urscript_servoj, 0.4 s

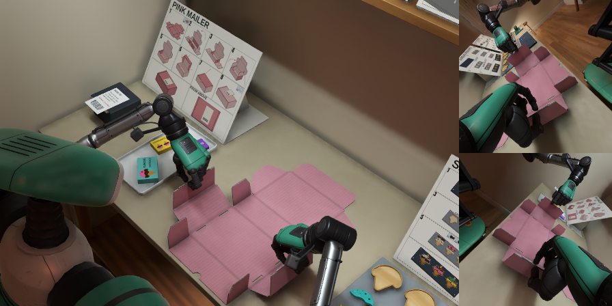R joints 58 44 -39 93 91 -86 -54, 517 -168 104, 0 0 -100, 3 100 0, 1, tips 17 34 106, 19 54 110, 7 45 62, -11 43 56, -22 42 51. L joints 51 40 -28 93 85 -93 -55, 513 180 103, 0 0 -100, -4 100 0, 1, tips 18 -34 105, 20 -55 109, 7 -45 63, -10 -43 56, -22 -42 51. Torso joints 197. Base. Camera -158 -726 1250, 49 55 -68, 75 -67 0
servoj([1.0134, 0.7750, -0.6886, 1.6147, 1.5964, -1.4951, -0.9449]) # right
rq_move(252) # right
set_thumb([0.017, 0.034, 0.106]) # right
set_index([0.019, 0.054, 0.110]) # right
set_middle([0.007, 0.045, 0.062]) # right
set_ring([-0.011, 0.043, 0.056]) # right
set_little([-0.022, 0.042, 0.051]) # right
servoj([0.8944, 0.6932, -0.4921, 1.6303, 1.4775, -1.6184, -0.9611]) # left
rq_move(253) # left
set_thumb([0.018, -0.034, 0.105]) # left
set_index([0.020, -0.055, 0.109]) # left
set_middle([0.007, -0.045, 0.063]) # left
set_ring([-0.010, -0.043, 0.056]) # left
set_little([-0.022, -0.042, 0.051]) # left
set_torso([0.197])
set_base([0.000, 0.000, 0.0000])

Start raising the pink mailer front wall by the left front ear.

servoj([1.0141, 0.7746, -0.6896, 1.6150, 1.5953, -1.4961, -0.9436]) # right
rq_move(224) # right
set_thumb([0.017, 0.028, 0.107]) # right
set_index([0.018, 0.065, 0.109]) # right
set_middle([0.007, 0.044, 0.071]) # right
set_ring([-0.010, 0.041, 0.064]) # right
set_little([-0.021, 0.039, 0.057]) # right
servoj([0.8948, 0.6938, -0.4923, 1.6315, 1.4773, -1.6197, -0.9596]) # left
rq_move(226) # left
set_thumb([0.018, -0.029, 0.106]) # left
set_index([0.018, -0.065, 0.108]) # left
set_middle([0.007, -0.044, 0.072]) # left
set_ring([-0.010, -0.041, 0.062]) # left
set_little([-0.021, -0.039, 0.058]) # left
set_base([0.000, 0.000, -0.0001])
